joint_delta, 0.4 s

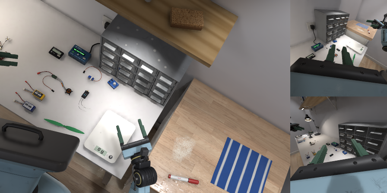R joints 7 22 7 136 -110 59 -30, 425 -163 294, 67 74 -3, 73 -67 14, 78. L joints -11 60 31 111 -58 64 -51, 407 368 294, 56 -78 -27, -82 -58 -3, 22. Torso joints 228. Camera 31 -223 1479, 41 5 -91, 49 -85 17

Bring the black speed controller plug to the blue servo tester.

R454424398474394379346500 L499568408524461391682500
